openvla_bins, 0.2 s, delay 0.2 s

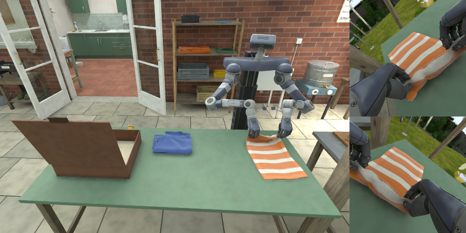R 592 142 1410, 12 80 59, 6 58 -81, 1, tips 17 44 122, 21 61 126, 4 58 125, -13 53 122, -28 54 110. L 772 139 1408, -8 79 61, 18 -59 79, 0, tips 18 -46 121, 21 -61 126, 4 -58 126, -12 -52 122, -27 -54 109. Base. Camera 1744, -2 -85 -52

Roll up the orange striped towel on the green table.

128 128 128 128 128 128 0 128 128 128 128 128 128 128 128 128 128 128 128 128 128 128 128 128 127 127 128 128 0 128 128 128 128 128 128 128 128 128 128 128 128 128 128 128 128 128 128
